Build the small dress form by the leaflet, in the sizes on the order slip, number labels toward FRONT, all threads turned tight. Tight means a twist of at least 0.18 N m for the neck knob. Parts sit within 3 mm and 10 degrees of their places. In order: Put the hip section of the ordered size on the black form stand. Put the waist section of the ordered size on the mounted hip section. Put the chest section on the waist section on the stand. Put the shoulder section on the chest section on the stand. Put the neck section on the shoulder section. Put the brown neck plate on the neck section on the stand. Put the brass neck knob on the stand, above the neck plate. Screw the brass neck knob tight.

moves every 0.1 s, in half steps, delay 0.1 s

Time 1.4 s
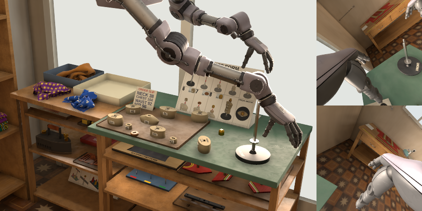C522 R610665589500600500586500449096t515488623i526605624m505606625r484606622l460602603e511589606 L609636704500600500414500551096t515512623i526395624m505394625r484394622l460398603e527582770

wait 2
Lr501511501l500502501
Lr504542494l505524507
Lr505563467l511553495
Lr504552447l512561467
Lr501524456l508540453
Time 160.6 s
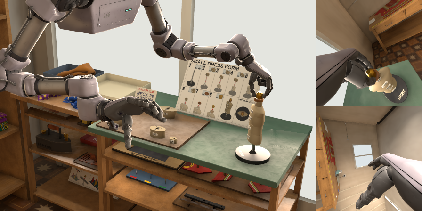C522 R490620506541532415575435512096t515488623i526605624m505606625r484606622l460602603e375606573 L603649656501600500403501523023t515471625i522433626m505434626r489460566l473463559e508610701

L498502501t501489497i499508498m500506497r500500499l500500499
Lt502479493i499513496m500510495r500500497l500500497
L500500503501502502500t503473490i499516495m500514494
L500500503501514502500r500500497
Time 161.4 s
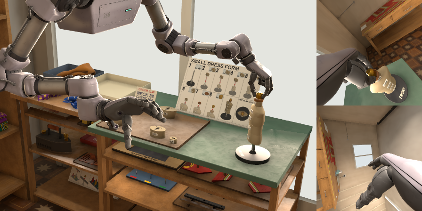C522 R490620506541532415575435512096t515488623i526605624m505606625r484606622l460602603e375606573 L603649656500600500411500545018t517468624i522434626m505436625r489460560l473463555e510607706

L500500500500542500500
L500500500500524500500t499474490m500513495r500499498l500499498
hold
Lt498474490r500499498l500499498
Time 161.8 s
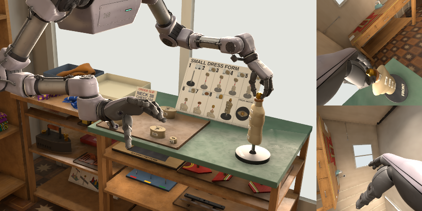C522 R490620506541532415575435512096t515488623i526605624m505606625r484606622l460602603e375606573 L604649656500600500425500566018t518468624i522434626m505436625r488459557l473462553e515601712

hold
L500500500500504500500
L500500500500518500500t498475490m500512495r500499500l500499499
L500500500500536500500
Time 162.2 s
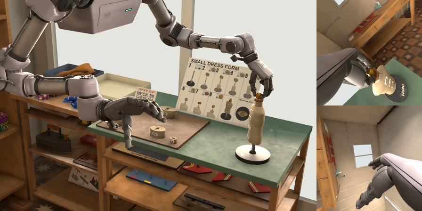C522 R490620506541532415575435512096t515488623i526605624m505606625r484606622l460602603e375606573 L604649656500600500426500567018t517469624i522434626m505436625r488458556l472461551e515600712

L500500500500558500500
L501500502500572500500
L500500500498566501500t497476490i499515495
L500500500498550501500
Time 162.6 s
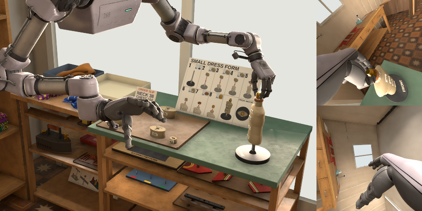C522 R490620506541532415575435512096t515488623i526605624m505606625r484606622l460602603e375606573 L604649656500600500459500591018t518469624i522434626m505436625r488457556l472460551e521596713

L500500500500530500500
hold
hold
hold
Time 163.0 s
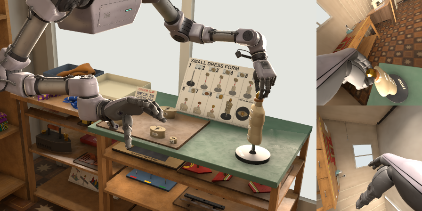C522 R490620506541532415575435512096t515488623i526605624m505606625r484606622l460602603e375606573 L604649656501600500475501597017t513468623i522434626m505437625r488457556l472460551e526595711

L497500500500514500500
L497500500500528500500
L499500498501546502500t503477491i499517494
L496500498501558502500
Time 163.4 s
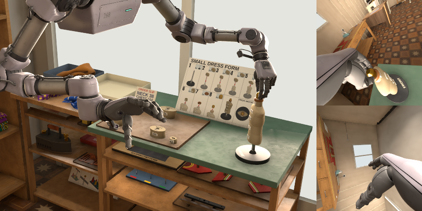C522 R490620506541532415575435512096t515488623i526605624m505606625r484606622l460602603e375606573 L604649656501600499488501599017t513468623i522433626m505437625r488457556l472460551e527596709

L496500498501554502500
L494500500501542502500
L496500501501524502500t499477491m500508496
hold
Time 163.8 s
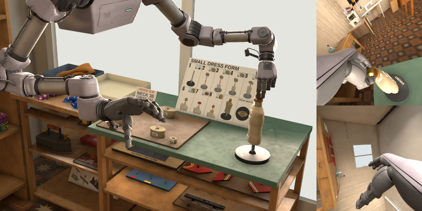C522 R490620506541532415575435512096t515488623i526605624m505606625r484606622l460602603e375606573 L604649655500600499521501598017t517468623i522433626m505439625r488457556l472460551e534597700

hold
L495502504501508502500
L498502504501516502500
L498502504503528500500
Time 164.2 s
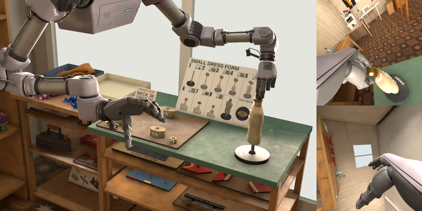C522 R490620506541532415575435512096t515488623i526605624m505606625r484606622l460602603e375606573 L604649655500600499525501597017t517468623i522433626m505439625r488457556l472460551e535597698

L497502503503534500500
L497502503503536500500t498476491i498520494
L498502504501530502500
L497502505501520502500
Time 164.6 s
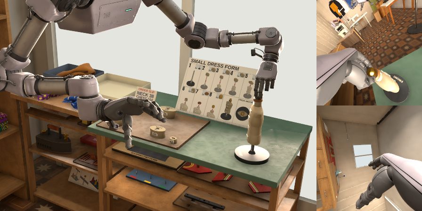C522 R490620506541532415575435512096t515488623i526605624m505606625r484606622l460602603e375606573 L604649655500600499545501589017t517468623i522432626m505439624r488457556l472460551e539597691

hold
Lt497477491
hold
Lt497483494i499516496m500505498
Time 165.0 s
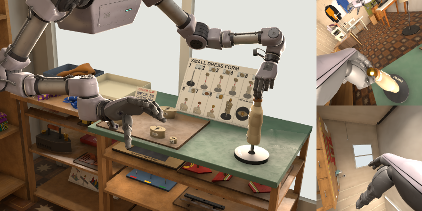C522 R490620506541532415575435512096t515488623i526605624m505606625r484606622l460602603e375606573 L604649655500600499550501587017t517467624i522432626m505439624r488457556l472460551e541597689

Lt499494498i500505499m500502499
Lt501500500i500499500m500499500
Lt500501500
Lt500501500m500499500
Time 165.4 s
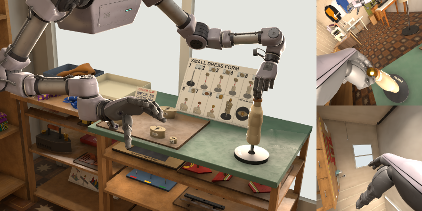C522 R490620506541532415575435512096t515488623i526605624m505606625r484606622l460602603e375606573 L604649655500600499550501586020t517468624i523430626m505437625r488457556l472460551e541597689

L498502501t500501500i500500499
Lt500503500i500498500m500497500
Lt499508500i501495499m500492500r500501503l500501502
Lt499509500m500489500r500501505l500501504
Lt499507500i500498499m500492500r500501505l500501505
Li500501500m500497500r500501505l500501505
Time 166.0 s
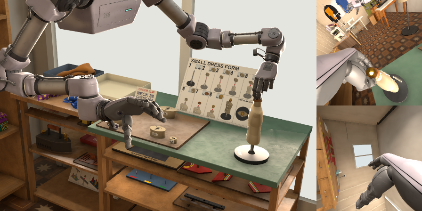C522 R490620506541532415575435512096t515488623i526605624m505606625r484606622l460602603e375606573 L604649656499600499551501586033t516476624i523426625m505430625r488458559l472461552e541597688

Li500503500m500501500r500501504l500501504
L500498500t499503500i500499500m500498500r500502504l500501504
L500490500t499507500i500495500m500494500
L500480500t499509500i501491500m500491500
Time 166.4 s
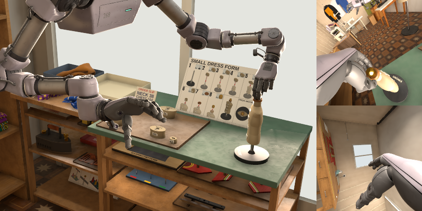C522 R490620506541532415575435512096t515488623i526605624m505606625r484606622l460602603e375606573 L604649656499600499550501586037t516479624i523427625m505427625r489459564l473462558e541597688

L501466502r500500501
L501454504
L506446510i500499500
L513446521
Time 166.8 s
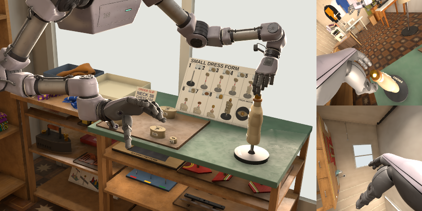C522 R490620506541532415575435512096t515488623i526605624m505606625r484606622l460602603e375606573 L604643656500600500551501586054t515488624i524418625m505418625r489460566l473462559e541595691

L520452533
L525460542500500500500
L524474540
L517484532
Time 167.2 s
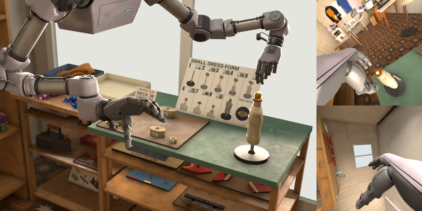C522 R490620506541532415575435512096t515488623i526605624m505606625r484606622l460602603e375606573 L608633662500600500550500586055t515488624i524418625m505418625r489460566l473462559e545590695

L511492519
hold
hold
hold
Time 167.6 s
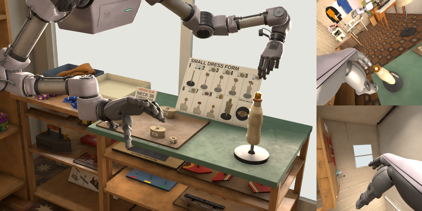C522 R490620506541532415575435512096t515488623i526605624m505606625r484606622l460602603e375606573 L610630667500600500551501586055t515488624i524418625m505418625r489460566l473462559e547587695

hold
hold
hold
hold
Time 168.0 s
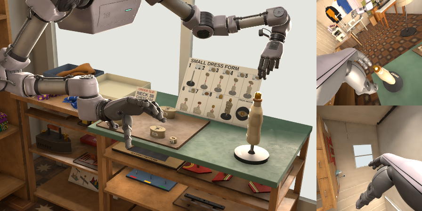C522 R490620506541532415575435512096t515488623i526605624m505606625r484606622l460602603e375606573 L610630667500600500551500586055t515488624i524418625m505418625r489460566l473462559e547587695

hold
hold
hold
hold
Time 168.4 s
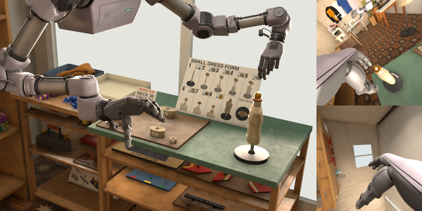C522 R490620506541532415575435512096t515488623i526605624m505606625r484606622l460602603e375606573 L610630667500600500551500586055t515488624i524418625m505418625r489460566l473462559e547587695

done
